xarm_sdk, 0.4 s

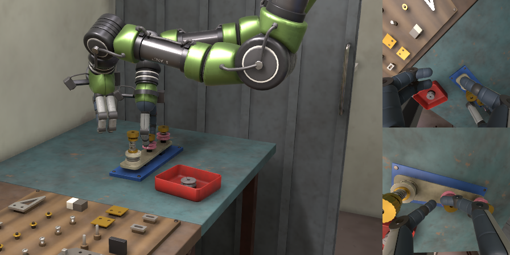R 568 -18 77, 7 -16 -99, 34 -92 17, 25, tips 0 -28 145, 12 -2 135, -12 30 148. L 579 184 153, 0 0 -100, 67 -74 0, 46, tips 0 32 130, 12 -31 131, -12 -31 131. Base. Camera -98 1277 560, 37 -88 -30, -92 -39 2
right.set_servo_cartesian([568.2, -17.9, 76.6, 170.3, -0.4, 20.5])
right.set_gripper_position(167)
right.move_thumb(0.0, -27.6, 144.6)
right.move_index(11.5, -1.6, 135.2)
right.move_middle(-11.5, 30.2, 147.6)
left.set_servo_cartesian([578.9, 184.2, 153.3, 179.8, 0.2, 41.8])
left.set_gripper_position(311)
left.move_thumb(0.0, 32.2, 129.6)
left.move_index(11.5, -31.2, 131.0)
left.move_middle(-11.5, -31.1, 130.9)
base.move(0.0, 0.0, 0.0)

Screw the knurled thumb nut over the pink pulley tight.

right.set_servo_cartesian([566.4, -24.6, 75.9, 170.1, -0.1, 20.2])
right.set_gripper_position(385)
right.move_thumb(0.0, -29.5, 145.0)
right.move_index(11.5, 65.6, 143.6)
right.move_middle(-11.5, 27.2, 146.0)
left.set_servo_cartesian([578.3, 183.0, 153.7, 179.9, 0.1, 41.8])
left.move_thumb(0.0, 32.2, 129.5)
left.move_index(11.5, -31.3, 130.9)
left.move_middle(-11.5, -31.2, 130.8)
base.move(-0.1, 0.3, 0.0)
